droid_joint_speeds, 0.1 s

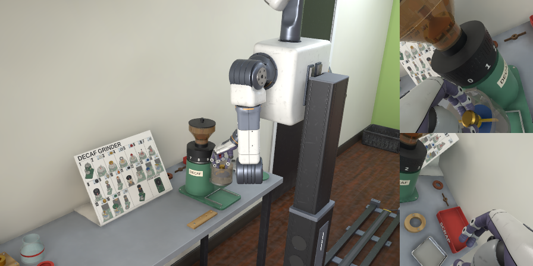R joints -11 48 10 112 66 -67 -27, 437 -371 291, 0 0 -100, 82 57 0, 26, tips 15 26 124, 24 67 125, 7 67 125, -10 40 66, -21 39 60. L joints -5 -1 -56 104 -41 -94 76, 328 -26 171, 0 0 -100, -90 -44 0, 19, tips 15 -29 124, 24 -63 125, 6 -63 125, -10 -43 56, -22 -42 51. Torso joints 921. Base. Camera -642 1353 961, 58 -73 -36, -77 -63 3

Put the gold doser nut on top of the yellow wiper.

[0.00, 0.00, -0.01, 0.01, -0.01, 0.00, 0.01, 0.72, 0.000, 0.000, 0.000, 0.000, 0.000, 0.000, 0.000, 0.000, 0.000, 0.000, 0.000, 0.000, 0.000, 0.000, 0.000, 0.10, 0.40, -0.15, 0.29, 0.41, 0.41, -0.59, 0.96, 0.000, 0.000, 0.000, 0.000, 0.000, 0.000, 0.000, 0.000, 0.000, 0.000, 0.000, 0.000, 0.000, 0.000, 0.000, 0.000, 0.000, 0.000, 0.00]
